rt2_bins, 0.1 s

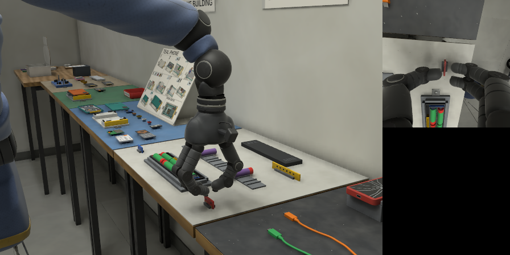R 455 -641 37, -6 1 -100, -99 10 6, 15, tips 0 -20 159, 15 18 160, -15 18 160. Base. Camera -19 -1338 402, 51 82 -25, 84 -54 -3

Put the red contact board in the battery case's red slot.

0 128 128 124 128 128 128 229 128 128 128 128 128 128 128 128 128 128 128 128
